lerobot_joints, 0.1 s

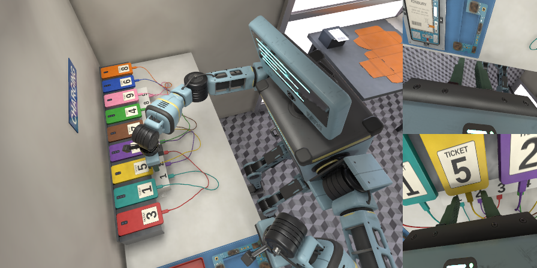R joints 115 10 -81 56 84 -96 46, 633 -82 960, 1 1 -100, -1 -100 -1, 45. L joints 137 72 -81 124 111 -110 54, 370 343 1092, 1 2 -100, -2 -100 -2, 23. Torso joints 406. Base. Camera 569 370 1857, -15 -51 -85, -96 29 0
{"right_j1.pos": 115.5, "right_j2.pos": 10.2, "right_j3.pos": -80.8, "right_j4.pos": 56.4, "right_j5.pos": 84.1, "right_j6.pos": -96.0, "right_j7.pos": 46.1, "right_grip.pos": 41, "left_j1.pos": 137.2, "left_j2.pos": 72.2, "left_j3.pos": -81.3, "left_j4.pos": 123.6, "left_j5.pos": 110.7, "left_j6.pos": -109.8, "left_j7.pos": 54.0, "left_grip.pos": 21, "t1.pos": 405.9, "forward.pos": 0.0, "left.pos": 0.0, "turn_left.pos": 0.0}

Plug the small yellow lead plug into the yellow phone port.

{"right_j1.pos": 116.4, "right_j2.pos": 10.7, "right_j3.pos": -80.2, "right_j4.pos": 57.4, "right_j5.pos": 84.5, "right_j6.pos": -97.3, "right_j7.pos": 46.7, "right_grip.pos": 41, "left_j1.pos": 137.2, "left_j2.pos": 72.2, "left_j3.pos": -81.3, "left_j4.pos": 123.7, "left_j5.pos": 110.7, "left_j6.pos": -109.9, "left_j7.pos": 54.0, "left_grip.pos": 21, "t1.pos": 406.0, "forward.pos": 0.1, "left.pos": 0.0, "turn_left.pos": 0.0}
